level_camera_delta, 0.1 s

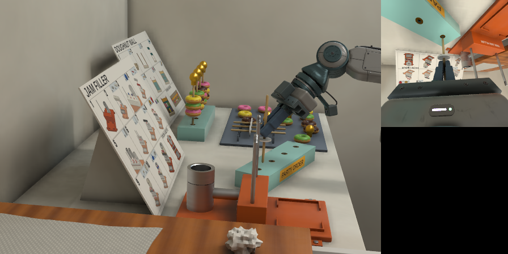R 175 353 1252, -68 70 -20, 29 0 -96, 5. Base. Camera 485, 1 27 96, 100 -2 0

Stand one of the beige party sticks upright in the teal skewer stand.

R499504501500500500495 B500500500
